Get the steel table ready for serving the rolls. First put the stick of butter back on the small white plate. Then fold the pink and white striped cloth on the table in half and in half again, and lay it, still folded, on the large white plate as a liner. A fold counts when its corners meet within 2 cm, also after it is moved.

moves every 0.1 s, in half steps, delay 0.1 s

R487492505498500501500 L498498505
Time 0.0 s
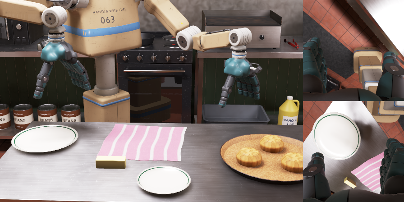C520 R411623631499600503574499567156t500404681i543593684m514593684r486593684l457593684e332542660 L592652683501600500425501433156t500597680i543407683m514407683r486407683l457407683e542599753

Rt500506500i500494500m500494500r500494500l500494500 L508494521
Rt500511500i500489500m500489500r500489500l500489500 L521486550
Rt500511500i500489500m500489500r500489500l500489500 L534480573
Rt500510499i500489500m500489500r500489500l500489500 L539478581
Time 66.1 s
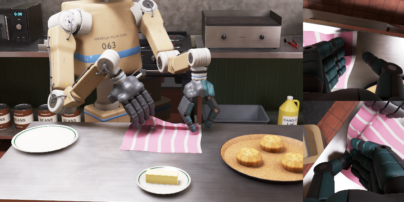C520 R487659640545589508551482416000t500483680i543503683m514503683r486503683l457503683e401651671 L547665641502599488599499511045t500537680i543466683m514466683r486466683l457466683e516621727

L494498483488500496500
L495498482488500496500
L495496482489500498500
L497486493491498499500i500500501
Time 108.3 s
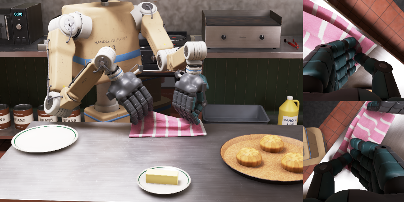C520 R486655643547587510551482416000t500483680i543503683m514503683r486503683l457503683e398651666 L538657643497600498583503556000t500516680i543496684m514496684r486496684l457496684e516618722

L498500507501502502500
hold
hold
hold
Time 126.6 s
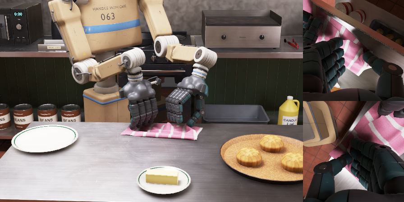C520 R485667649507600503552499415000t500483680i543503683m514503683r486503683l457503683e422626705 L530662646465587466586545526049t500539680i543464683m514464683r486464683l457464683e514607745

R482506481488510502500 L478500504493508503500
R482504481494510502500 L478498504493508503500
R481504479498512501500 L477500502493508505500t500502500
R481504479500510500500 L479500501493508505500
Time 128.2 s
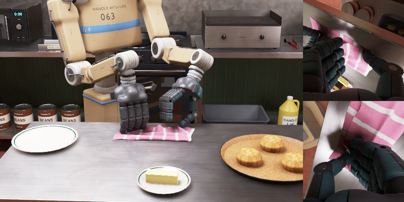C520 R477667638505600495536494407000t500483680i543503683m514503683r486503683l457503683e416627698 L522661645457582462586550512050t500539680i543464683m514464683r486464683l457464683e511610747

L512500498503494501500
L519500495504490500500
L524500495504488500500t500503501
L524500495504486500500
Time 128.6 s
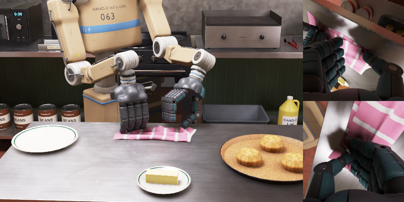C520 R477667638505600495536494407000t500483680i543503683m514503683r486503683l457503683e416627698 L526661643459583462585550518049t500539680i543464683m514464683r486464683l457464683e513608745

L526500495506486500500
L526500495506486498500t500504501
L520500497504488499500
L515500499502492499500
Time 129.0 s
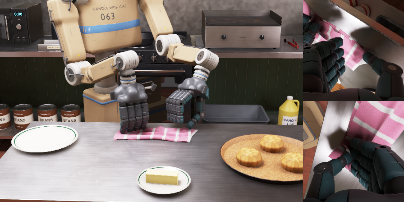C520 R477667638505600495536494407000t500483680i543503683m514503683r486503683l457503683e416627698 L531661641463584461582549528049t500538680i543464683m514464683r486464683l457464683e516606744

Lt500505501
L502500506
hold
L500500506500500500500
Lt500505501
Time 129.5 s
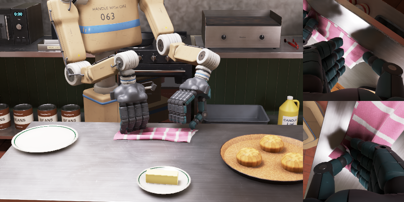C520 R477667638505600495536494407000t500483680i543503683m514503683r486503683l457503683e416627698 L533661640464585461582549531049t500539680i543464683m514464683r486464683l457464683e517605743

hold
Lt500506501
L498490507
L498472507
R500502504498492501500 L509456514499500498500t500503500
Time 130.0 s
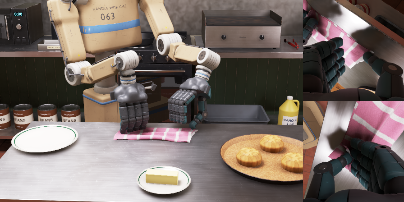C520 R477667638505600495536494407000t500483680i543503683m514503683r486503683l457503683e416627698 L533661640464585461581549531051t500541681i543464683m514464683r486464683l457464683e517605743

R498502505499482503500 L526450524501500497500t500498499
R498502505501474504500 L544458532503498497500t500497499
R500502504501466504500 L555466537505498496500t500496499
R501500504501470504500 L558472540506498498500
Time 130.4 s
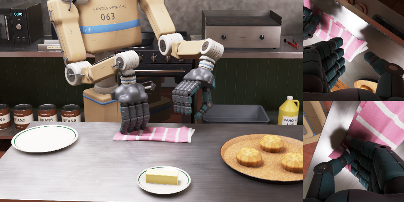C520 R477667638504600496547495412000t500483680i543503683m514503683r486503683l457503683e416626698 L539652644467586461582547533052t500542681i543464683m514464683r486464683l457464683e520605745

R500494504501484504500 L558474540505498496500t500498500
R502488506501494504500 L558474540505498496500
R505484509503498503500 L558474540505498496500
R506486511503498503500 L558474540505498496500
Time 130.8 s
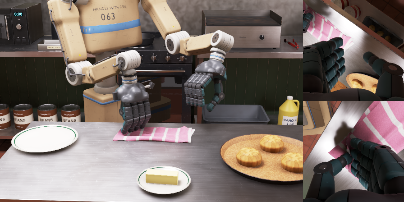C520 R477666638502600498559497419000t500483680i543503683m514503683r486503683l457503683e418626696 L553646652470588464583543536050t500540680i543464683m514464683r486464683l457464683e529603749

R507492508 L555474539505498496500
R505496509 L550476537505498496500
L541482529503498497500
L524488519
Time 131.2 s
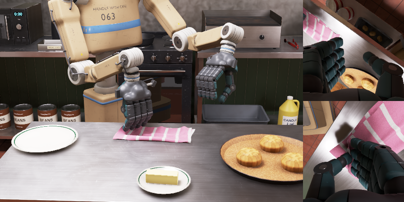C520 R479665639500600500560500420000t500483680i543503683m514503683r486503683l457503683e420625695 L566641660473590467583539539050t500540680i543464683m514464683r486464683l457464683e537600753

L508494510
hold
hold
hold
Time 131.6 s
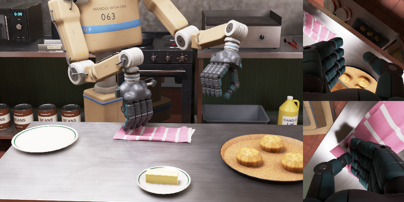C520 R479665639500600500560500420000t500483680i543503683m514503683r486503683l457503683e420625696 L569639662474591467583538540050t500540680i543464683m514464683r486464683l457464683e539599754

hold
R499500503
R498500501 L494498502
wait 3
R502484495498502494500
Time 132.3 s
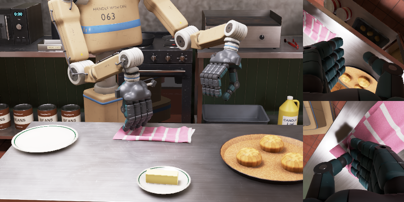C520 R479665639500600500560500420000t500483680i543503683m514503683r486503683l457503683e420625695 L569639662474591467583538540050t500540680i543464683m514464683r486464683l457464683e539599754

R505468485493504488500
R507454480492504484500
R510450481492504484500
R512448487491502486500
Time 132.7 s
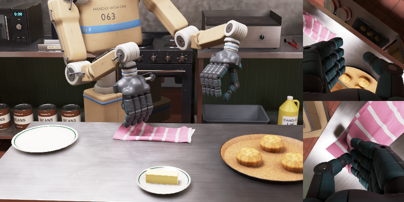C520 R480657635509599495557490418000t500483680i543503683m514503683r486503683l457503683e417625693 L569640662474591467583538540050t500540680i543464683m514464683r486464683l457464683e539599754

R511458502492500490500
R504494522495500498500 L497498503
R496532536498502507500
R494552536505500513500
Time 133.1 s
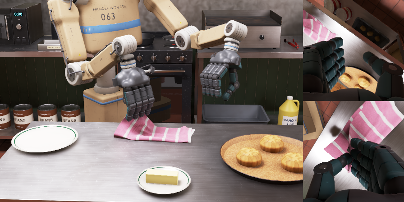C520 R482653636514599490556484418000t500483680i543503683m514503683r486503683l457503683e417625693 L569640662474591467583538540050t500540680i543464683m514464683r486464683l457464683e539599754

R494552528509500514500
R494544517509500512500
R495532508508500510500
R496516506
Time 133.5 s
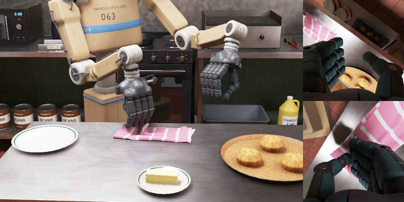C520 R481663641504600496556494418000t500483680i543503683m514503683r486503683l457503683e420626700 L569640662474591467583538540050t500540680i543464683m514464683r486464683l457464683e539599754

hold
hold
hold
R501508502503500503500
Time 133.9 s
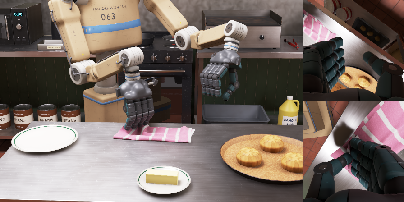C520 R480665641503600497556496417000t500483680i543503683m514503683r486503683l457503683e421626700 L569639662474591467583538540050t500540680i543464683m514464683r486464683l457464683e539599754

R503516501507500506500
R501516502
R499510503501498502500
hold
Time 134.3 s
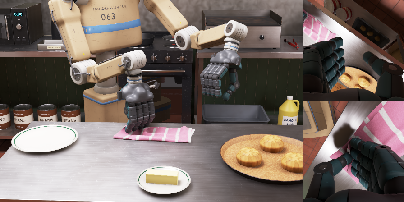C520 R481668641500600500556500417000t500483680i543503683m514503683r486503683l457503683e422625698 L569640662474591467583538540050t500540680i543464683m514464683r486464683l457464683e539599754

R498502505500500500500
hold
hold
R495502508t500521490i500491496m500491496r500491496l500491496
R492502512t500513494i500499498m500499498r500499498l500499498
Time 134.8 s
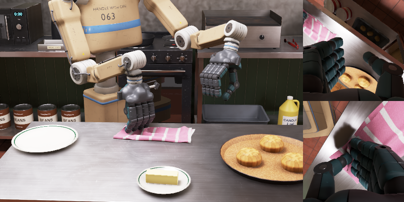C520 R481668641500600500556500417000t500483680i543503683m514503683r486503683l457503683e422625698 L569640662474591467583538540050t500540680i543464683m514464683r486464683l457464683e539599754

R490502514t500498499i500512500m500514500r500514500l500512500
R492502514t500486500i500524500m500521500r500521500l500520500
R493502511t500483501i500522500m500518500r500518500l500517500
R495500508i500520500m500518500r500520500l500515500
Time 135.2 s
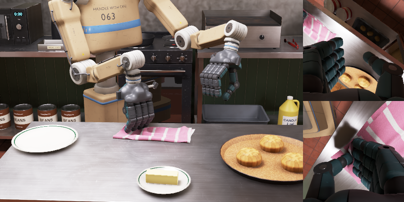C520 R480668643500600500557500418003t500483679i543512683m514512683r486512683l457512683e421626700 L569639662474591467583538540050t500540680i543464683m514464683r486464683l457464683e539599754

R495500508i500516500m500510500r500516500l500509500
R495502508t500492501i500509500m500505500r500508500
R493502509i500502500r500501500
R493500511i500499500
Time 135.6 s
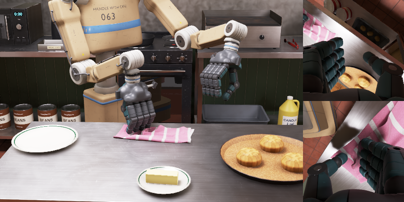C520 R479668644500600500557500418034t500470680i543530683m514530683r486530683l457530683e421626701 L569640662474591467583538540050t500540680i543464683m514464683r486464683l457464683e539599754

R495500510t500501500m500499500r500499500l500499500
R495502508t500507499i500499500m500499500r500499500l500499500
R495502508t500512497i500497499m500497499r500497499l500497499
R495500508
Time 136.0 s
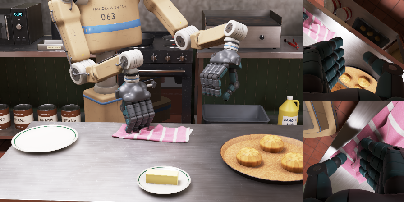C520 R478668646500600501557501418034t500469680i543529683m514529683r486529683l457529683e420627703 L569640662474591467583538540050t500540680i543464683m514464683r486464683l457464683e539599754

Rt500507498
Rt500502500i500499500m500499500r500499500l500499500
Rt500491502i500502501m500502501r500502501l500502501
Ri500502501m500502501r500502501l500502501
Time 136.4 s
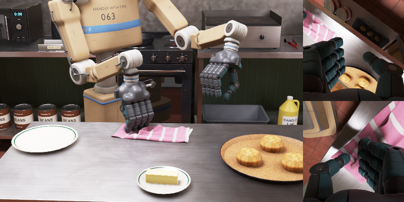C520 R477668646500600500556501417023t500478678i543526682m514526682r486526682l457526682e420627704 L569640662474591467583538540050t500540680i543464683m514464683r486464683l457464683e539599754

hold
hold
R499494503t500501501i500498500m500498500r500498500l500498500
R499492503t500503500i500496500m500496500r500496500l500496500
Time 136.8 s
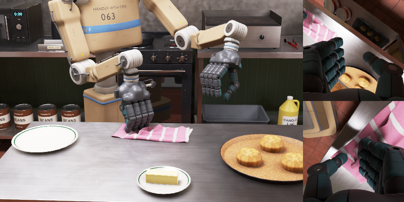C520 R477668647500600500557501418032t500470680i543528683m514528683r486528683l457528683e420627704 L569640662474591467583538540050t500540680i543464683m514464683r486464683l457464683e539599754

R502494499497500499500
R503496497t500504500i500496500m500496500r500496500l500496500
R503498497t500504500i500496500m500496500r500496500l500496500
R502500495i500496500m500496500r500496500l500496500
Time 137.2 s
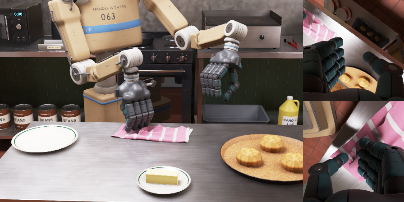C520 R478666646500600499556499417025t500473680i543524683m514524683r486524683l457524683e420627703 L569640662474591467583538540050t500540680i543464683m514464683r486464683l457464683e539599754

R502500495t500504500i500496500m500496500r500496500l500496500
R503498497i500496500m500496500r500496500l500496500
R504498499t500504500i500496500m500496500r500496500l500496500
R504498499i500496500m500496500r500496500l500496500
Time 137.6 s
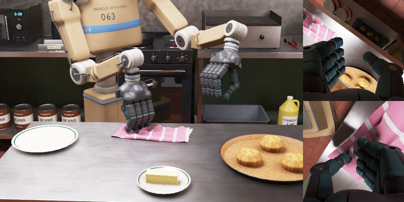C520 R479667644500600499556500417017t500477680i543519683m514519683r486519683l457519683e421626702 L569640662474591467583538540050t500540680i543464683m514464683r486464683l457464683e539599754

R503500497t500504501i500496501m500496501r500496501l500496501
R501500497i500496501m500496501r500496501l500496501
R502500499t500504500i500496500m500496500r500496500l500496500
R502498499t500505500i500494500m500494500r500494500l500494500
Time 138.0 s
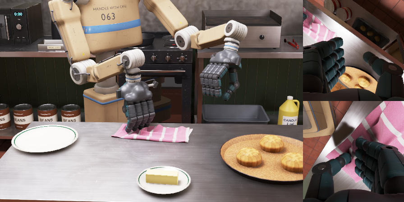C520 R480667643500600499556500417009t500480680i543515684m514515684r486515684l457515684e421626700 L569640662474591467583538540050t500540680i543464683m514464683r486464683l457464683e539599754

Rt500505500i500494500m500494500r500494500l500494500
R501498502t500505500i500495500m500495500r500495500l500495500
Rt500505500i500495500m500495500r500495500l500495500
Rt500505500i500494500m500494500r500494500l500494500
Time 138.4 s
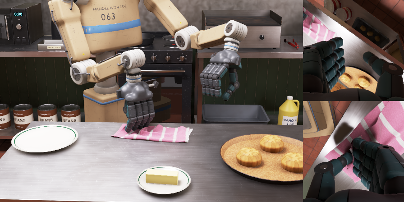C520 R480666642500600499556500417000t500484680i543509684m514509684r486509684l457509684e421626699 L569640662474591467583538540050t500540680i543464683m514464683r486464683l457464683e539599754

Rt500505500
Rt500505498i500497499m500497499r500497499l500498499
Rt500515494i500493497m500493497r500493497l500493497
Rt500523489i500489495m500489495r500489495l500489495
Rt500525487i500488494m500488494r500488494l500488494
R498496501499500498500
R497482497495500493500i500489495m500489495r500489495l500489495
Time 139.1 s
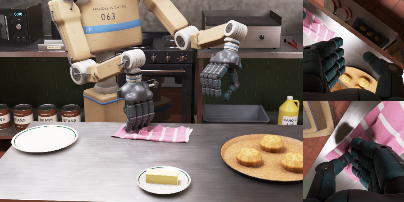C520 R480666642500600499556499417000t500485681i543506684m514506684r486506684l457506684e422626699 L569640662474591467583538540050t500540680i543464683m514464683r486464683l457464683e539599754

R495466493491500488500
R492454490488498485500
R491446488487498483500
R492444495487500483500
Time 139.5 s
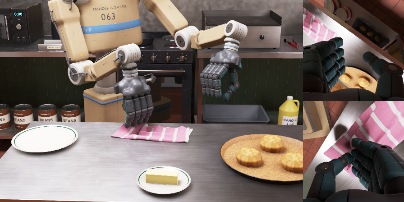C520 R480660640508599494556490418000t500486681i543505684m514505684r486506684l457505684e418627700 L569640662474591467583538540050t500540680i543464683m514464683r486464683l457464683e539599754

R491452504491500488500
R491490521497500499500
R493528533500500506500
R494550536504500511500
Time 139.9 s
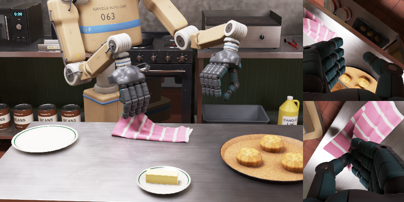C520 R478651640516598487555480419000t500486681i543505684m514505684r486506684l457505684e415628701 L569639662474591467583538540050t500540680i543464683m514464683r486464683l457464683e539599754

R497552531508500514500
R499544520509500514500
R497532510511500511500
R498516505
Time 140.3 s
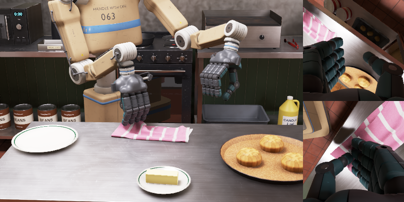C520 R477662646507599492556490418000t500486681i543505684m514505684r486506684l457505684e419628709 L569640662474591467583538540050t500540680i543464683m514464683r486464683l457464683e539599754

R497504503
R497498503500500500500
hold
hold
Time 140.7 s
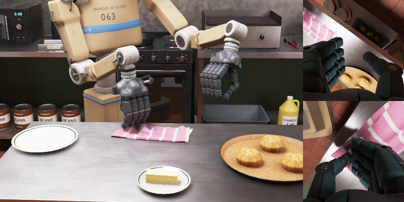C520 R477664646504600495556494418000t500486681i543505684m514505684r486506684l457505684e419628707 L569640662474591467583538540050t500540680i543464683m514464683r486464683l457464683e539599754

R501510502501500502500
R501518502503500503500
R500516504503500503500
R499510503
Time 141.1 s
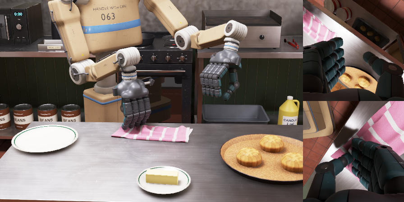C520 R477666646503600497556496418000t500486681i543505684m514505684r486506684l457505684e419628707 L569640662474591467583538540050t500540680i543464683m514464683r486464683l457464683e539599754

R500504500500498500500
R500502496500494500500
R502502489500492500500
R502502482500490500500
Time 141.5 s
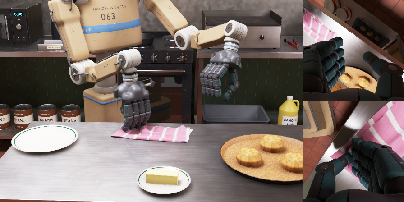C520 R477667646502600497558497419000t500486681i543505684m514505684r486506684l457505684e419627705 L569639662474591467583538540050t500540680i543464683m514464683r486464683l457464683e539599754

R503502480500490500500
R503502480500490500500
R502502482497490499500
R501502485497490499500
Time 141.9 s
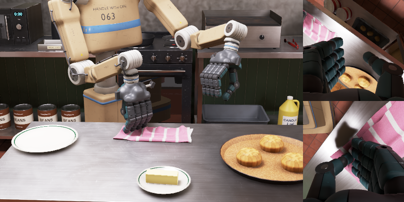C520 R478667641501600498563498423000t500486681i543505684m514505684r486506684l457505684e419626699 L569640662474591467583538540050t500540680i543464683m514464683r486464683l457464683e539599754

R501502491
R500502496500496500500
hold
hold
